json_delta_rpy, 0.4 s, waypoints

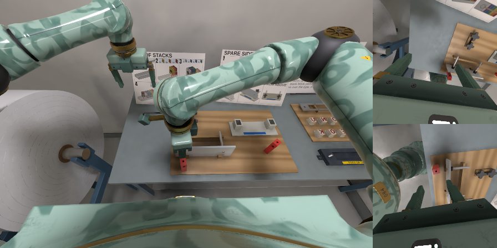R 288 9 1122, -1 0 -100, 99 12 -1, 56. L 518 167 1184, -1 1 -100, -1 -100 -1, 110. Base. Camera 97 -2 1522, 57 -2 -82, -3 -100 0

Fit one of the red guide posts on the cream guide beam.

{"right": {"position": {"x": 0.0, "y": -0.4, "z": -93.5}}, "left": {"position": {"x": 0.0, "y": 0.5, "z": -93.9}, "rotation": {"roll": 0.0, "pitch": 0.5, "yaw": 0.0}}}
